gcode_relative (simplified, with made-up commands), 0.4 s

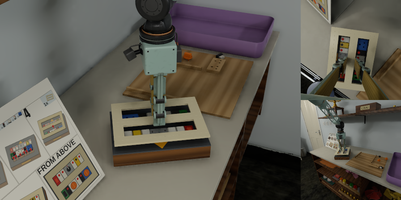R 975 100 97, 0 -1 -100, 52 -85 1, 32. Base. Camera 614 936 758, 35 -75 -56, -91 -41 -1

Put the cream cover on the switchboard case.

G91 G1 X0.5 Y0.9 Z-4.2 A0.0 B0.1 C-0.3 S22.6
